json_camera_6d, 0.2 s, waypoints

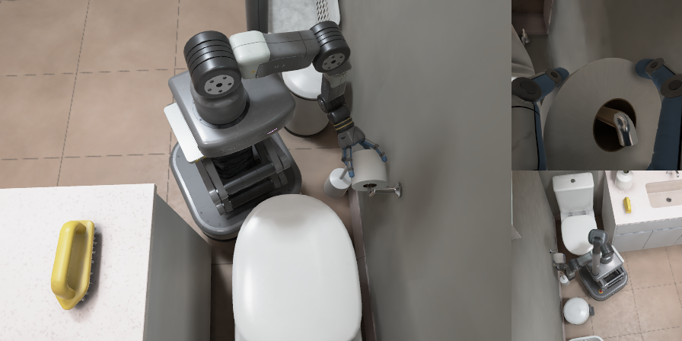R 341 -18 1116, 48 87 11, 64 -26 -72, 96, tips 0 -44 125, 55 0 123, 0 66 122, -89 0 113. Camera 1096, -3 -34 -94
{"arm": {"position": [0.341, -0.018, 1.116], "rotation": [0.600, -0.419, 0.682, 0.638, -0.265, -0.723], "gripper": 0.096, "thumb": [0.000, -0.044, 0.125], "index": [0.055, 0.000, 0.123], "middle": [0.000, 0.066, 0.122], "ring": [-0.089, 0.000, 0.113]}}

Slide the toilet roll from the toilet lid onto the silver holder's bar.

{"arm": {"position": [0.342, -0.009, 1.124], "rotation": [0.604, -0.423, 0.675, 0.630, -0.265, -0.730], "gripper": 0.082, "thumb": [0.000, -0.029, 0.123], "index": [0.056, 0.000, 0.123], "middle": [0.000, 0.050, 0.125], "ring": [-0.089, 0.000, 0.114]}}
